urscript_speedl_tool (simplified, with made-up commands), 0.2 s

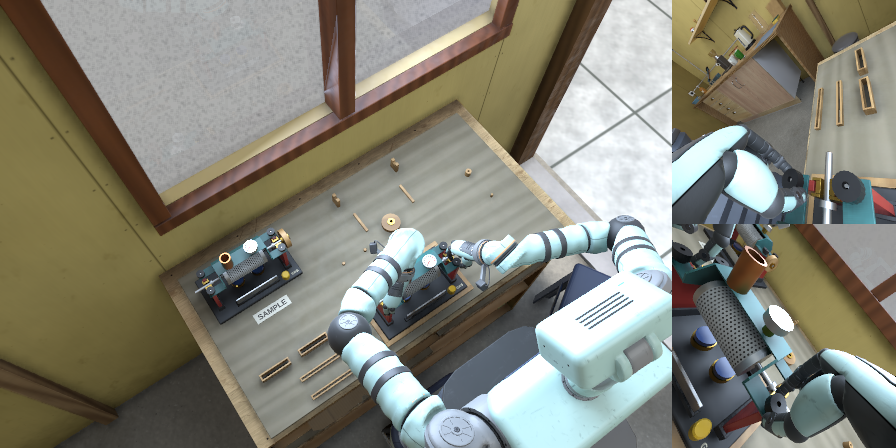R 279 1459 593, 0 100 0, -75 0 66, 11, tips 12 23 104, 13 55 105, 6 38 53. L 98 1458 473, 0 100 0, 21 0 98, 11, tips 13 -23 104, 13 -56 106, 6 -38 53. Base. Camera 1609, -2 90 44, 100 3 0

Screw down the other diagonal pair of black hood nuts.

right: speedl(in_tool([0.001, -0.008, 0.002, 0.05, 0.03, -1.73]), a=5)
right: rq_move(209)
right: set_thumb([0.000, -0.011, 0.000])
right: set_index([0.001, 0.011, 0.000])
right: set_middle([0.000, 0.000, 0.000])
left: speedl(in_tool([-0.007, -0.002, 0.002, 0.02, 0.00, -1.74]), a=5)
left: rq_move(208)
left: set_thumb([0.000, 0.015, 0.000])
left: set_index([0.000, -0.017, 0.000])
left: set_middle([0.000, 0.000, 0.000])
set_base([0.000, 0.000, 0.00])
